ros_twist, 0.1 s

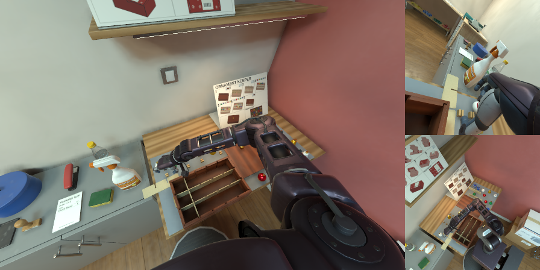R 434 38 110, 2 10 -99, 32 94 10, 37, tips 13 5 95, 13 73 96, 5 36 63, -9 34 55, -18 32 50. Base. Head -20 50. Camera 124 -28 704, 60 -22 -77, -34 -94 0

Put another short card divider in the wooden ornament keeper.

twist: {linear: {x: -0.006, y: 0.042, z: 0.010}, angular: {x: -0.12, y: 0.02, z: -1.13}}
gripper: {position: 0.037}
thumb: {thumb_x: 0.000, thumb_y: 0.000, thumb_z: 0.000}
index: {index_x: 0.000, index_y: 0.000, index_z: 0.000}
middle: {middle_x: 0.000, middle_y: 0.000, middle_z: 0.000}
ring: {ring_x: 0.000, ring_y: 0.000, ring_z: 0.000}
little: {little_x: 0.000, little_y: 0.000, little_z: 0.000}
cmd_vel: {linear: {x: 0.000, y: 0.000}, angular: {z: 0.00}}
head: {pan: 0.00, tilt: 0.00}
